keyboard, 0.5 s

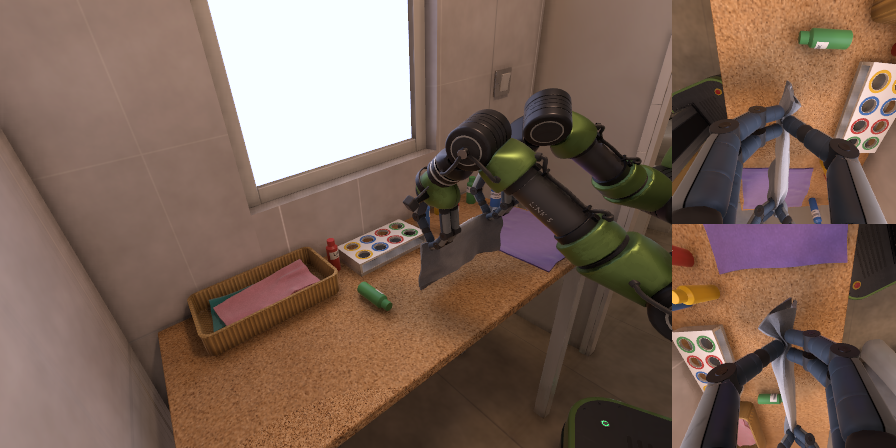R 308 358 674, -5 99 9, 53 10 -84, 0, tips 0 -8 142, 12 9 145, -12 9 145. L 153 356 576, -4 100 8, -52 -9 85, 0, tips 0 7 143, 12 -8 145, -12 -8 145. Base. Camera 517, -6 45 89, 99 13 0

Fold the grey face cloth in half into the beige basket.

R> a11 r17 s20 i2 j1 x1 L> a11 r17 s20 i2 j1
